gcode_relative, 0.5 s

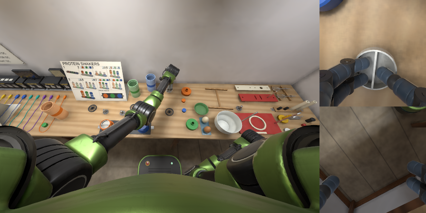R 191 -520 -16, 0 0 -100, 48 88 0, 88, tips 0 -53 145, 12 52 147, -12 52 147. L 697 -83 26, -9 0 -100, 100 4 -9, 9, tips 0 13 146, 12 -12 147, -12 -13 146. Base. Camera 101 -2 739, 50 0 -86, 0 -100 0

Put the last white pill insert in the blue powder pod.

T1 G91 G1 X0.0 Y0.0 Z0.0 A0.0 B0.0 C0.0 S88.6
T2 G91 G1 X-0.2 Y0.1 Z-0.6 A0.0 B0.0 C0.0 S0.0
T2 M100 (thumb) 0.0 -5.4 -0.2
T2 M100 (index) 0.0 5.4 0.0
T2 M100 (middle) 0.0 4.2 0.0
